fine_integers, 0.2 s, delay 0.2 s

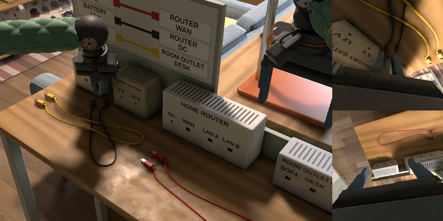R 674 -213 314, 0 0 -100, 0 100 0, 110. L 753 367 72, 20 13 -97, -54 84 0, 21. Base. Camera 89 -380 721, 64 49 -60, 62 -79 1
67353,-21333,31394,-11,-31395,28,11000,75272,36742,7157,-8216,27853,1050,2136,0,0,0

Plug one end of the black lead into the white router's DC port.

67339,-21339,31402,-11,-31386,11,11000,75983,37060,5740,-7988,26553,1355,2136,5,-3,-4
